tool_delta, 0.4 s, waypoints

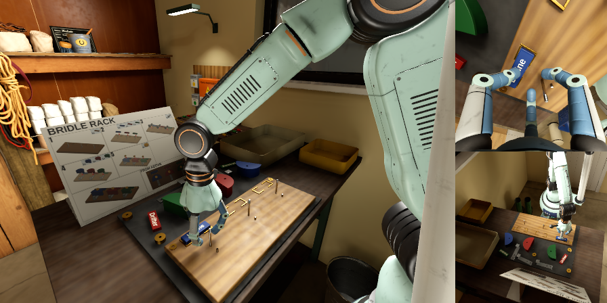R -59 390 393, 0 100 0, 72 0 -69, 40, tips 0 -29 147, 24 14 146, -24 14 146. Base. Camera 446, 0 41 91, 100 0 0

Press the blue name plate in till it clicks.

R499501517500500500501i501500500m499500500 B500500500
